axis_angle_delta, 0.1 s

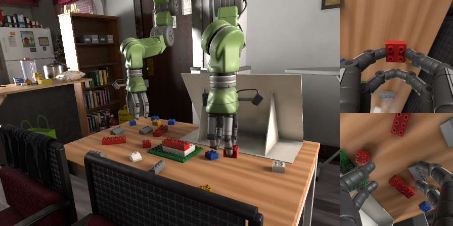R 306 -82 112, 1 -1 -100, -26 -97 1, 67, tips 19 -41 146, 18 42 147, -18 41 146, -18 -41 146. L 366 394 116, 1 1 -100, 90 43 1, 24, tips 18 19 146, 18 -22 146, -18 -6 141, -18 4 140. Base. Camera 820 741 358, -62 -74 -25, -76 65 -6

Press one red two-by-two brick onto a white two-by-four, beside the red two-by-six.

right position: -0.9 1.1 -0.2; rotation: 0.04 0.04 1.00 11.6; gripper: 6.7; thumb: 0.0 0.0 0.0; index: 0.0 0.0 0.0; middle: 0.0 0.0 0.0; ring: 0.0 0.0 0.0
left position: -0.4 -0.6 0.4; rotation: -0.28 0.15 -0.95 1.6; gripper: 1.0; thumb: 0.0 -3.3 -1.7; index: 0.0 4.6 -2.7; middle: 0.0 2.7 -1.8; ring: 0.0 -2.6 -1.7
base: 0.0 0.0 0.0
